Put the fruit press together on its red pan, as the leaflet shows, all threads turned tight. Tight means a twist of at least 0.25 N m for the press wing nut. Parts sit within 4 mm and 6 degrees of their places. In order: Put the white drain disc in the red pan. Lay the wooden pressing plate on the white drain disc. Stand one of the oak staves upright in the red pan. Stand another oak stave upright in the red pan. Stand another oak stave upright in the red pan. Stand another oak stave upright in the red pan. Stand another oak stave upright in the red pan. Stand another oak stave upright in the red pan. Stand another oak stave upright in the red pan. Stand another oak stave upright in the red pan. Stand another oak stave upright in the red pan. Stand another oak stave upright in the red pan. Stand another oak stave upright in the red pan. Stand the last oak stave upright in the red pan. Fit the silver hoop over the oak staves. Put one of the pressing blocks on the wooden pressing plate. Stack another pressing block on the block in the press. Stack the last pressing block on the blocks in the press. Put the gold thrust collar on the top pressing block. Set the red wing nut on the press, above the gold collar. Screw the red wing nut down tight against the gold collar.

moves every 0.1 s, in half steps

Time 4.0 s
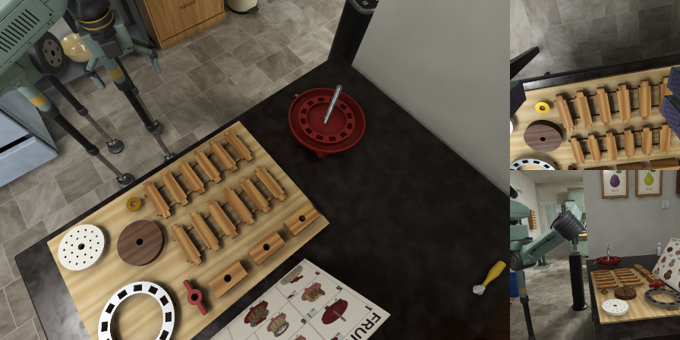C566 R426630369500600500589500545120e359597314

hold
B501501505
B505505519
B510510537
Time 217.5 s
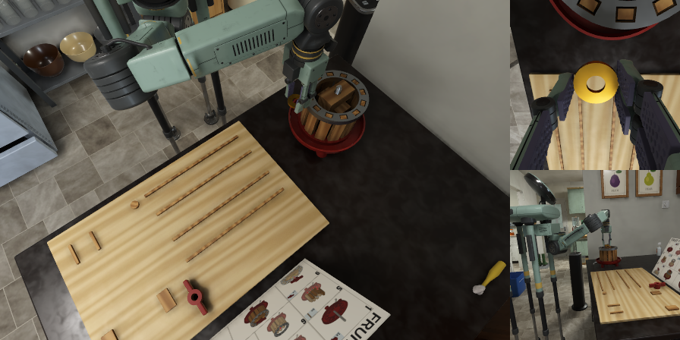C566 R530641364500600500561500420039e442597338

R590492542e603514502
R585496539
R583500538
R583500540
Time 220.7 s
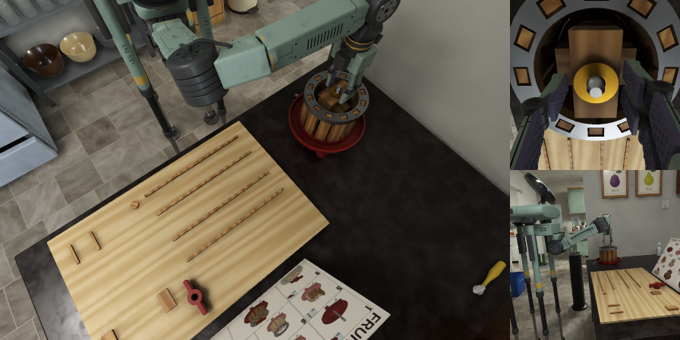C566 R558648376500600500561500420051e475601343

R491454487500504500500
R466464454500516500500
R443494419500528500500
R427516398500534500500
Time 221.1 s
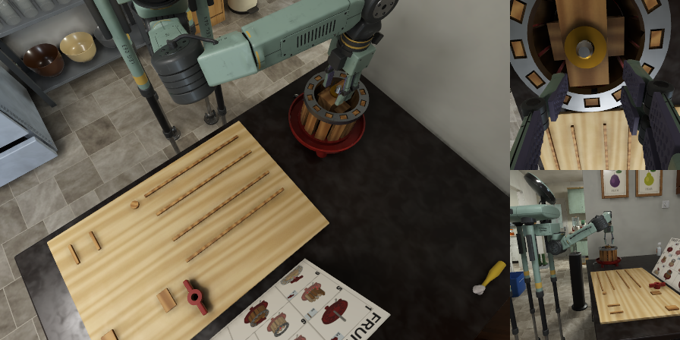C566 R552643368501600500552500415051e467598341

R424520395500536500500
R422522393499536502500
R424522394499536502500
R424524395499536502500
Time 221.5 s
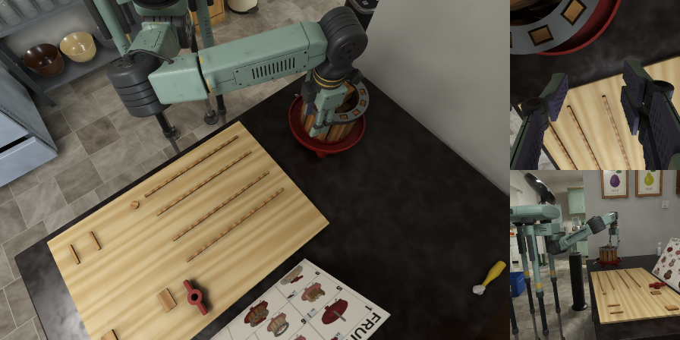C566 R537647347501600500529500404051e448600336

R424524395500536500500
R422522395500536500500
R426522396500536500500
R424522394499538502500
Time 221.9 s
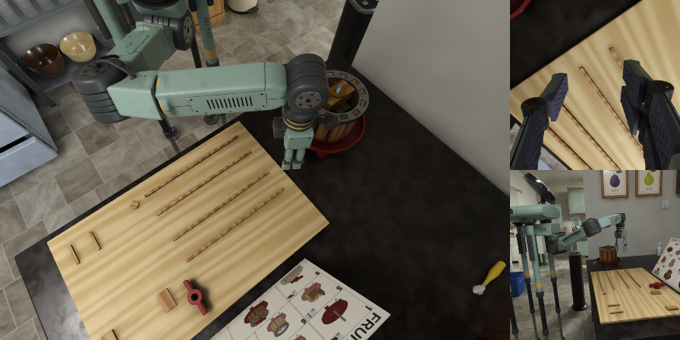C566 R521651325501600500504500400051e431604335

R424522395499536502500
R425522398499534502500
R424524395498536499500
R424522394498536499500
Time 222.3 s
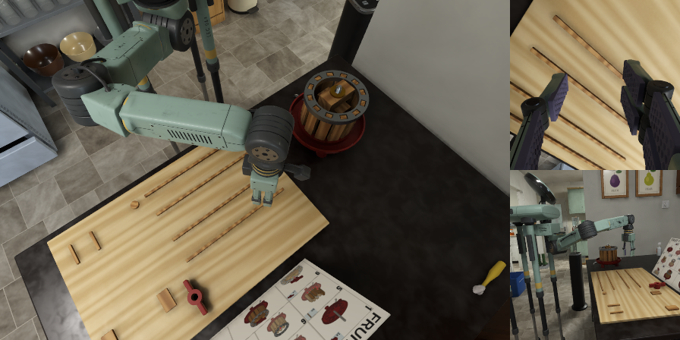C566 R505656304500600500478501402051e421607336

R426522396499536502500
R425522398499536502500
R424524395498536501500
R426522396498534499500
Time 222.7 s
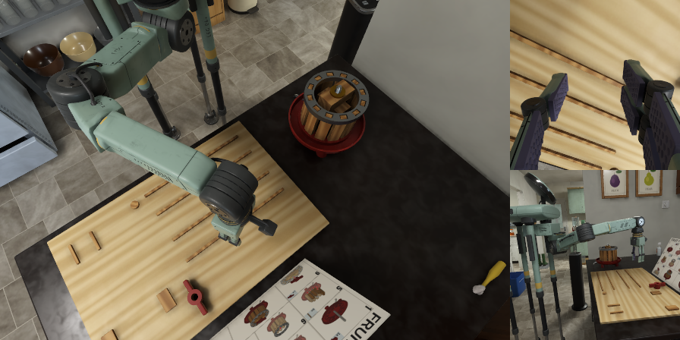C566 R489661282500600500454500411051e417610336

R426520396498536499500
R424522394498536499500
R426522394498536501500
R427528398498534501500
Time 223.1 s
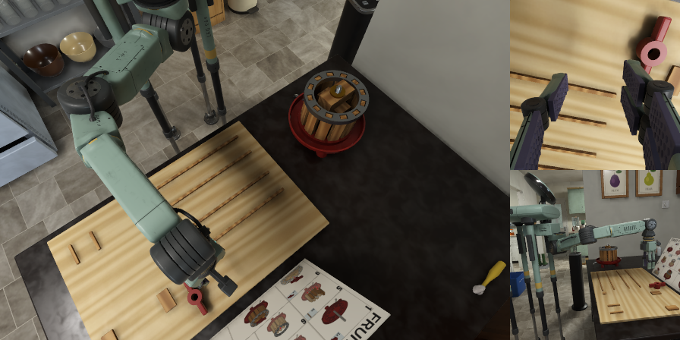C566 R474665261500600501433501426051e421615334

R437534407498532501500
R458546438498522501500
R481552468
R497536489498502501500
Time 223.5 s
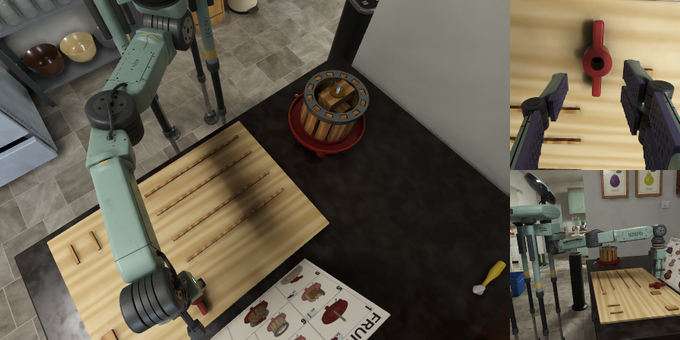C566 R464674248500600501422501437051e430621331

hold
hold
hold
hold
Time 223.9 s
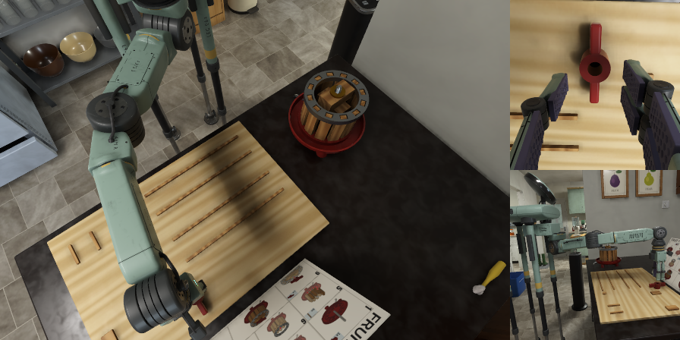C566 R464676247500600500422500438051e430622331

hold
R500518500501502498500
R500538500
R500552500500502500500
R502552499
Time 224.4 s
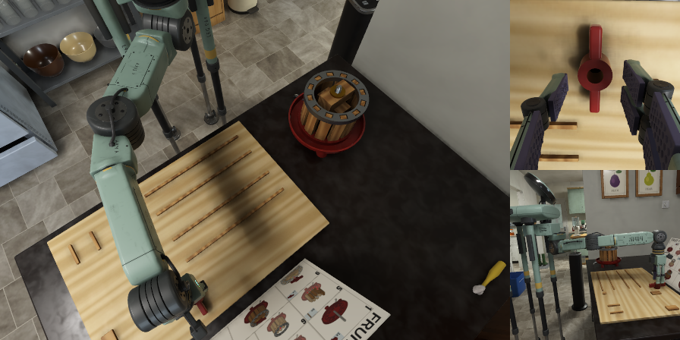C566 R464682247500600500421500438051e429625330

R500542500
R500530500
R500514500
hold
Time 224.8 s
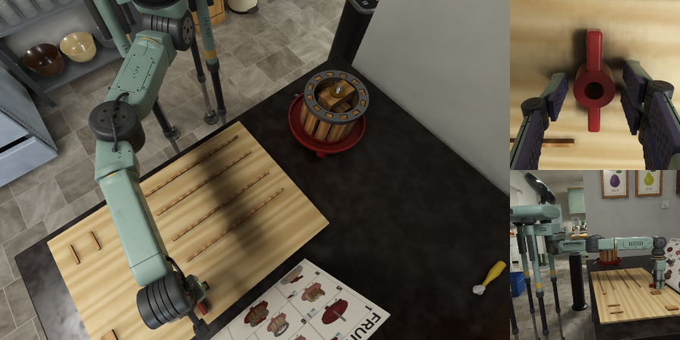C566 R464689247500600500421500439052e428628330

hold
hold
R500500500500500500460
R500500500500500500460
R500500500500500500460
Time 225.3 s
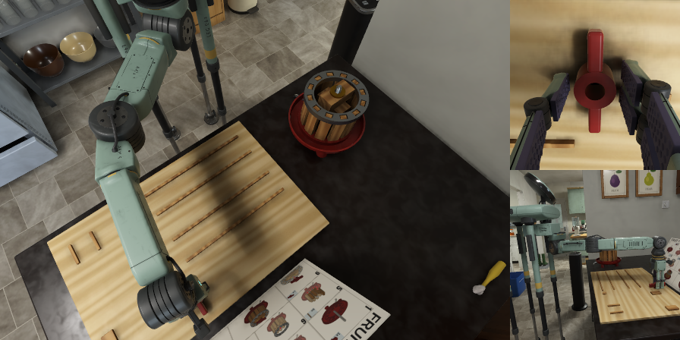C566 R464689247500600500421500439045e428628330

R500500500500500500460
R500500500500500500460
hold
hold
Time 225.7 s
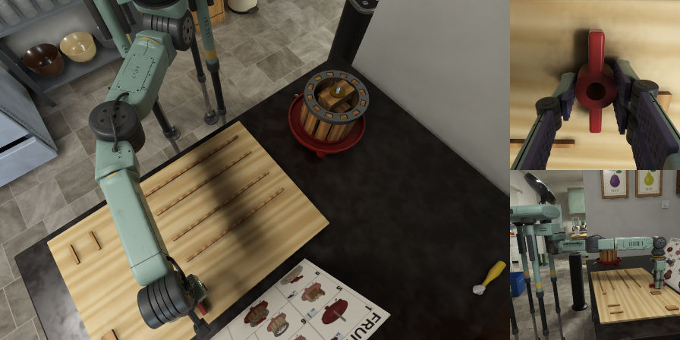C566 R464689247500600500421500439034e428628330

hold
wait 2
R502474501
R506448508500496500500
R528430536499484498500
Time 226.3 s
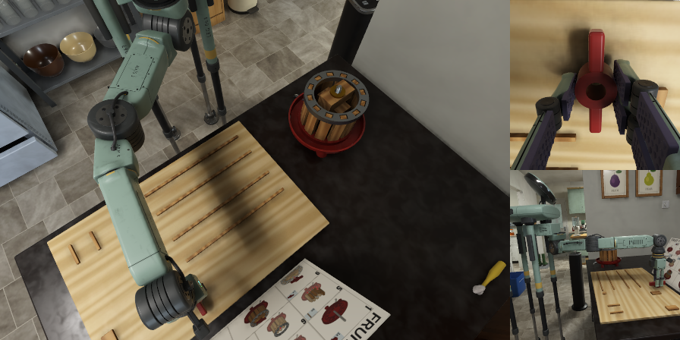C566 R465684248500600500421500438034e428626330

R548436568500472500500
R564444589500464500500
R569450599502460501500
R572454603502458499500
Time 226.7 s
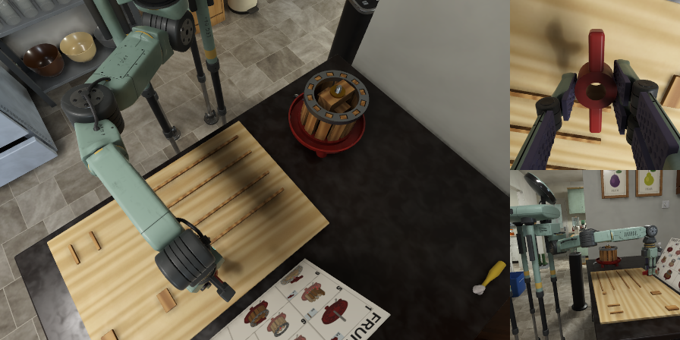C566 R474674261500600499435499424034e418617334

R573452602502458499500
R573454600502458501500
R573454600502458501500
R574454604502458501500
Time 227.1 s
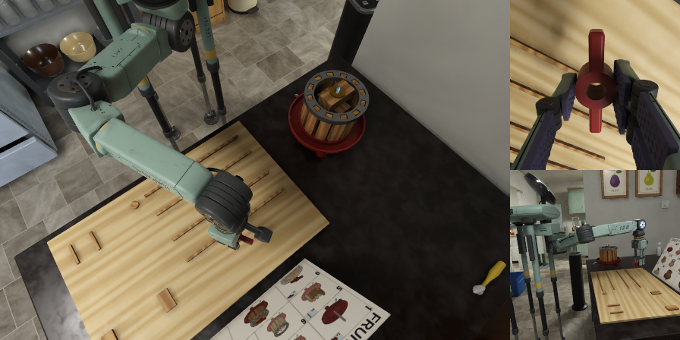C566 R491664284500600499464499407034e417611336

R571456601502460501500
R573456600502458501500
R575454600502458499500
R575454602502458499500
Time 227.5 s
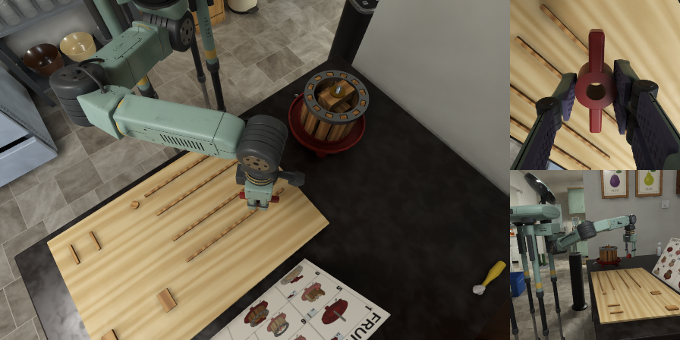C566 R506655305500600500492500400034e422606336

R573454602500458500500
R573454602500458500500
R573456600500458500500
R573458600502460501500
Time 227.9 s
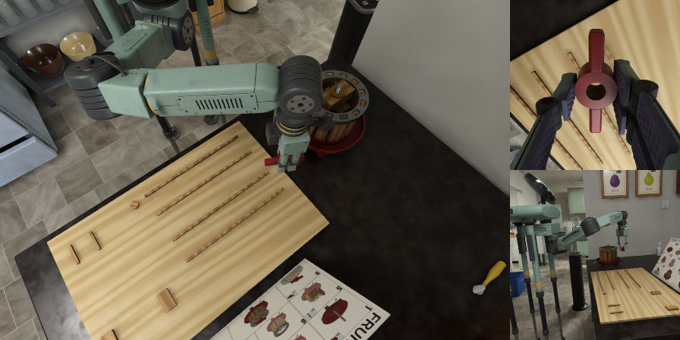C566 R521646325500600499521499402034e432601336

R572462597502460501500
R569468594501462498500
R565474591501464498500
R562480586500466500500
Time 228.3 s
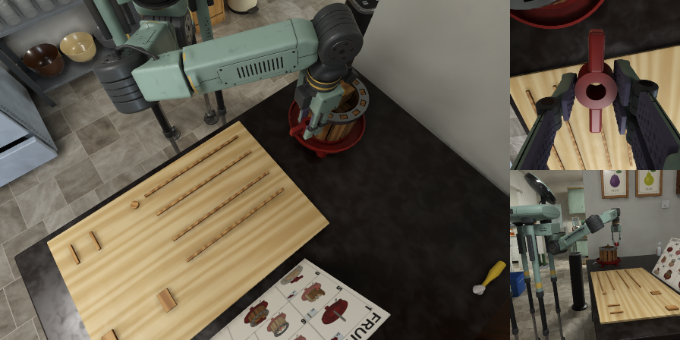C566 R535640344500600499547500412034e447598337

R563484584500466500500
R559490582500468500500
R556494579501470498500
R553498574501470498500
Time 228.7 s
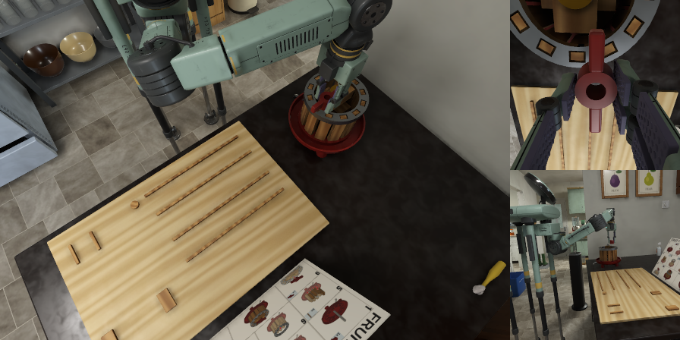C566 R547638361500600499566500424034e461597340

R555498576500470500500
R550500569500472500500
R543498559501478498500
R526498536501486498500
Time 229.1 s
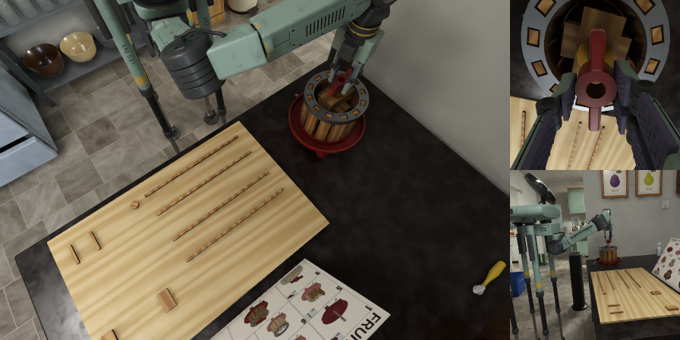C566 R557638375500600499579500439034e475597345

hold
hold
R498498499
hold
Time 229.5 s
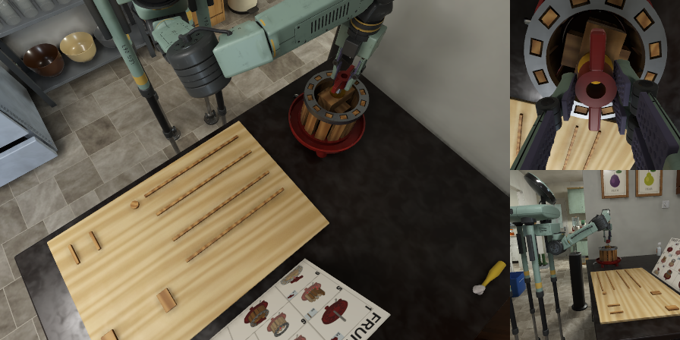C566 R558638377500600500580499441034e476597346

hold
R499500498502498501500
R499504498504498499500
R499508498504498499500
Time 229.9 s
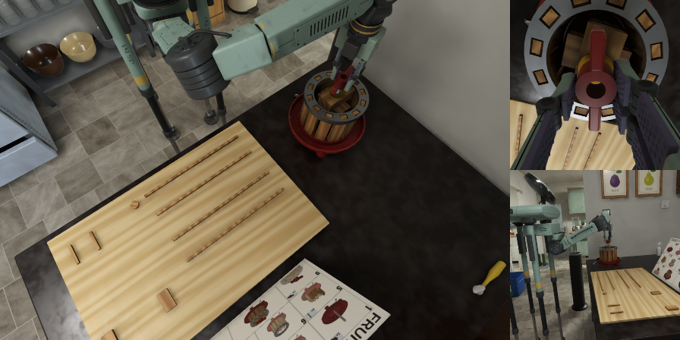C566 R558638377501600501581500441034e476598345

R498508499
R500506500500498500500
R500506500
R500506500
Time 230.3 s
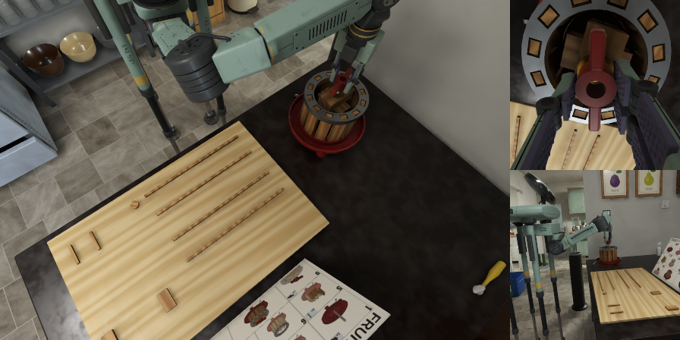C566 R558640376501600502582500442034e475599344

R500504500
R500506500
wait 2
R500506500500526500500
R500506500500554500500
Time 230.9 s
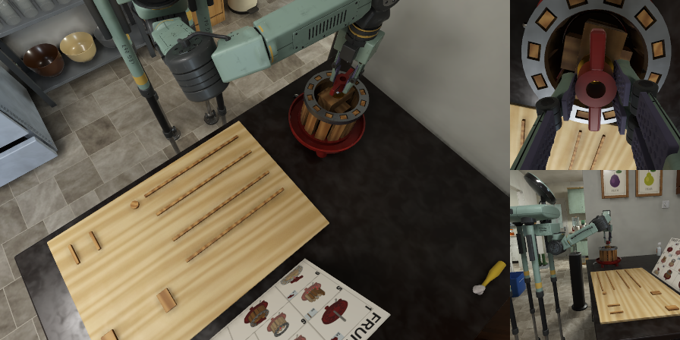C566 R558640376501600502575500433034e475598344

R499506502500582500500e497504497
R499506502500600500500
R499506502500608500500e499506498
R499506502500612500500e499504498
